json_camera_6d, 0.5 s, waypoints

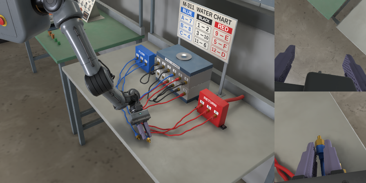R 45 213 1313, 36 89 -28, -91 26 -33, 18. L -652 -782 1625, 1 80 59, 90 26 -36, 94. Base. Camera 1771, -1 -80 -59
{"right": {"position": [0.045, 0.213, 1.313], "rotation": [0.222, -0.372, -0.901, -0.908, 0.258, -0.330], "gripper": 0.018}, "left": {"position": [-0.652, -0.782, 1.625], "rotation": [0.443, -0.536, 0.718, 0.897, 0.256, -0.361], "gripper": 0.094}, "base": [0.000, 0.000, 0.000]}

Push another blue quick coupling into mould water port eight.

{"right": {"position": [0.060, 0.080, 1.328], "rotation": [0.528, -0.219, -0.820, -0.707, 0.422, -0.568], "gripper": 0.000}, "left": {"position": [-0.652, -0.782, 1.625], "rotation": [0.443, -0.537, 0.718, 0.896, 0.256, -0.361], "gripper": 0.094}, "base": [0.000, 0.000, 0.000]}
